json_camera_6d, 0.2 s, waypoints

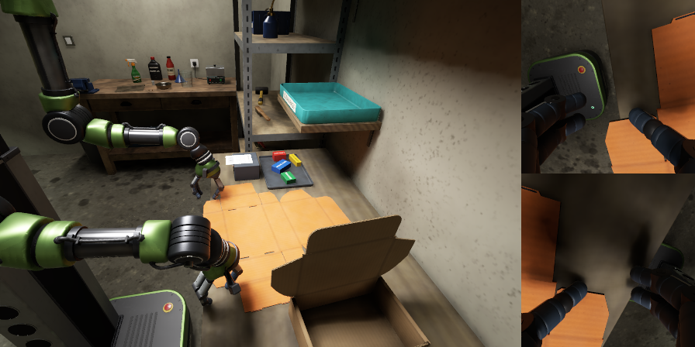R -108 295 604, -15 83 53, -80 22 -56, 42, tips 0 -29 145, 12 30 147, -12 30 147. L -207 83 928, -13 86 49, 98 17 -3, 42, tips 0 29 145, 12 -30 147, -12 -30 147. Base. Camera 599, 1 -84 -55
{"right": {"position": [-0.108, 0.295, 0.604], "rotation": [0.583, 0.511, -0.631, -0.798, 0.217, -0.562], "gripper": 0.042, "thumb": [0.000, -0.029, 0.145], "index": [0.012, 0.030, 0.147], "middle": [-0.012, 0.030, 0.147]}, "left": {"position": [-0.207, 0.083, 0.928], "rotation": [0.113, -0.475, 0.873, 0.985, 0.171, -0.035], "gripper": 0.042, "thumb": [0.000, 0.029, 0.145], "index": [0.012, -0.030, 0.147], "middle": [-0.012, -0.030, 0.147]}, "base": [0.000, 0.000, 0.000]}

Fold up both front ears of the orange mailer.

{"right": {"position": [-0.109, 0.294, 0.608], "rotation": [0.590, 0.516, -0.621, -0.792, 0.223, -0.568], "gripper": 0.054, "thumb": [0.000, -0.040, 0.146], "index": [0.012, 0.030, 0.147], "middle": [-0.012, 0.030, 0.147]}, "left": {"position": [-0.207, 0.085, 0.927], "rotation": [0.118, -0.469, 0.875, 0.983, 0.177, -0.038], "gripper": 0.051, "thumb": [0.000, 0.039, 0.146], "index": [0.012, -0.029, 0.147], "middle": [-0.012, -0.029, 0.147]}, "base": [0.000, 0.000, 0.000]}
